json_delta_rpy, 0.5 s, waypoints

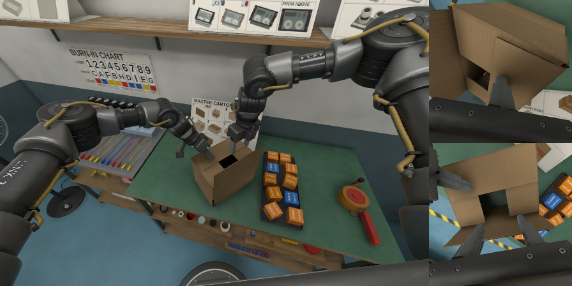R 528 -138 308, 3 4 -100, 50 -86 -2, 63. L 564 -29 211, -12 -56 -82, 79 44 -43, 0. Base. Head -5 47. Camera 129 -5 759, 68 -6 -73, -9 -100 0

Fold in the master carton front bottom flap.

{"right": {"position": {"x": -43.1, "y": -52.9, "z": -22.6}, "rotation": {"roll": 8.2, "pitch": -6.5, "yaw": 0.2}, "grip": 0.51}, "left": {"position": {"x": -0.4, "y": 0.3, "z": -3.3}, "rotation": {"roll": 0.5, "pitch": 0.2, "yaw": 0.0}}, "base": {"forward": 0.1, "left": 0.0, "turn_left": 0.0}, "head": {"pan": -0.1, "tilt": 0.0}}
